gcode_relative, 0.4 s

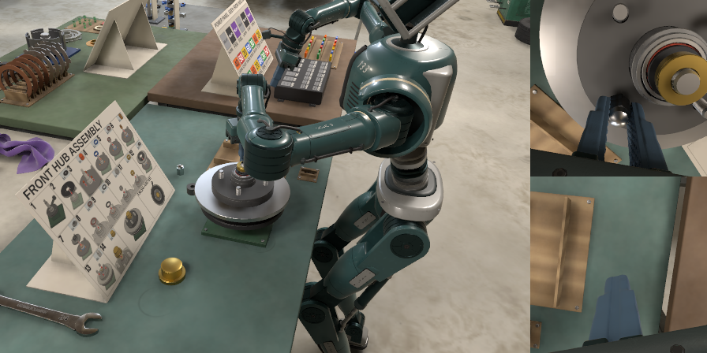R 393 -245 197, 31 12 -94, 34 -94 0, 0. L 369 169 155, 0 0 -100, 81 58 0, 18. Base. Camera 126 1195 845, 15 -81 -57, -97 -23 6

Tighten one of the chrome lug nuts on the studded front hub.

T1 G91 G1 X0.0 Y0.0 Z0.0 A0.0 B0.0 C0.0 S0.2
T2 G91 G1 X0.0 Y0.0 Z0.0 A-0.1 B0.2 C-1.6 S33.0
